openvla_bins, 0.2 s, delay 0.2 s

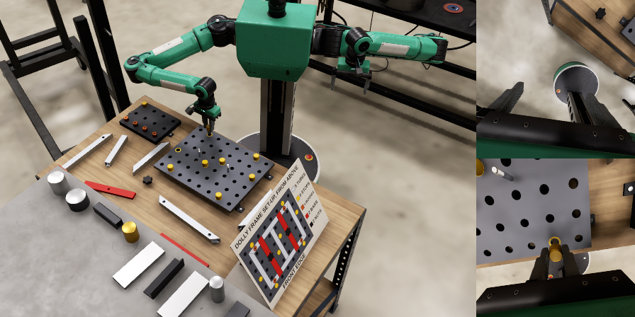R -126 -138 1935, 2 68 73, -80 -42 42, 23. L 418 -265 1698, 2 68 73, -97 -15 17, 110. Base. Camera 1411, -3 -68 -74

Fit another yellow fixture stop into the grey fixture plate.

128 132 130 128 128 128 2 128 128 128 128 128 128 255 128 128 128
